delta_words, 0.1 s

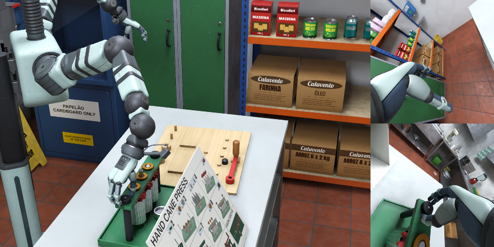R -187 851 1182, 0 100 -1, -65 -1 -76, 36, tips 12 15 104, 20 64 106, 5 64 105, -8 34 55. L -245 767 2239, 0 100 0, -93 0 -36, 81, tips 13 10 103, 18 -89 104, 3 -89 105, -11 -90 102. Base. Camera 1013, -1 47 88, 100 3 0

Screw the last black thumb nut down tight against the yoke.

R down 1 ccw 28t500500500m500500500r500500500 L up 1 near 1 tipaway 0 B500500500
